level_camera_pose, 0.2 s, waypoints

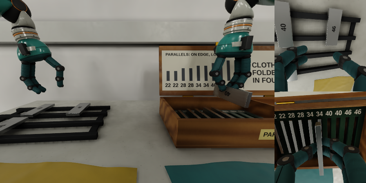R 272 58 341, -1 100 0, 100 1 1, 3, tips 0 -12 145, 12 8 147, -12 9 147. L -299 62 384, 26 96 3, 96 -27 8, 51, tips 0 35 145, 12 -33 146, -12 -34 147. Base. Head 0 12. Camera 183, 0 21 98, 100 0 0
R568515335499600500600501501003t500500500i500500500m500500500 L425516346526596503596473508051t500500500i500500500m500500500 B500500500 E500500

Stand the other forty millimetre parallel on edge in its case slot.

R573516336499600500600501500000t500531481i500476486m500475486 L418519349517599502598483508051t500499500i500501500 E501500
